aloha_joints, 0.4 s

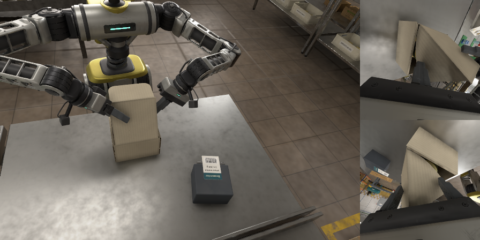R joints 100 56 -97 113 -62 54 -76, 421 -98 174, 7 64 -77, -81 -41 -42, 90. L joints 70 42 -64 108 -78 73 -125, 412 43 150, -6 -64 -77, -8 -76 64, 0. Torso joints 432. Base. Camera 940 -164 745, -57 34 -75, 39 91 12
[1.217, 0.733, -1.109, 1.880, -1.366, 1.272, -2.187, 0.00, 1.753, 0.982, -1.698, 1.967, -1.089, 0.950, -1.320, 0.82, 0.432, 0.000, 0.000, 0.000]

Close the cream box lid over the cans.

[1.190, 0.751, -1.117, 1.910, -1.383, 1.250, -2.186, 0.00, 1.736, 1.002, -1.711, 2.011, -1.113, 0.924, -1.303, 0.82, 0.432, 0.000, 0.000, 0.000]
